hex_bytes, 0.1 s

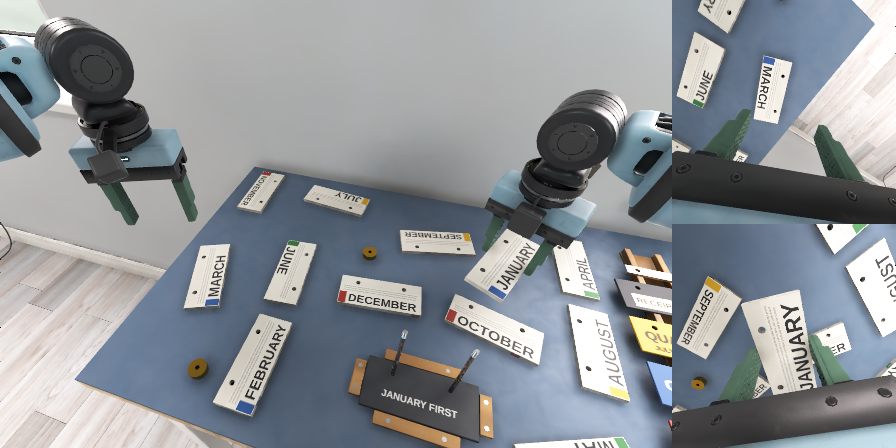R 267 382 329, 0 100 0, 71 0 -70, 56. L -256 320 354, 0 100 -1, -100 0 -9, 75. Base. Head 0 44. Camera 1244, 0 69 72, 100 0 0

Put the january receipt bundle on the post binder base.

6B085475B7FD8039A98D9800800800800800800517800800800800800
